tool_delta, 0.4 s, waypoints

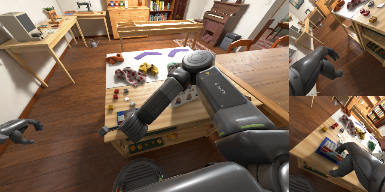R -70 490 228, -1 100 1, -23 -1 97, 71, tips 15 4 124, 24 90 126, 7 90 126, -10 41 66, -22 39 60. L -497 456 157, 0 100 0, 14 0 -99, 42, tips 15 -18 124, 24 -75 125, 7 -75 126, -10 -41 66, -21 -39 60. Base. Head -13 46. Camera 585, 1 75 66, 100 -1 0

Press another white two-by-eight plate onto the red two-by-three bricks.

R500494498503499500501t500499500i501500500m499500499r499500500l500500500 L500500499500500500500t500500500i500499500m500500500r500500500l500500500 B500500500
